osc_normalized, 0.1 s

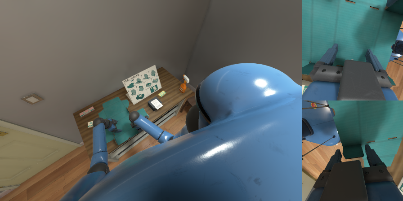R 387 -105 45, 0 0 -100, 100 -3 0, 76. L 498 35 27, -1 -37 -93, -100 3 0, 89. Base. Camera 88 -40 907, 45 -31 -84, -57 -82 0

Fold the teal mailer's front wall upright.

[0.005, 0.001, -0.002, 0.000, 0.000, 0.000, -0.62, 0.000, 0.000, -0.017, 0.000, 0.000, -0.007, -0.90, 0.000, 0.000, 0.000]
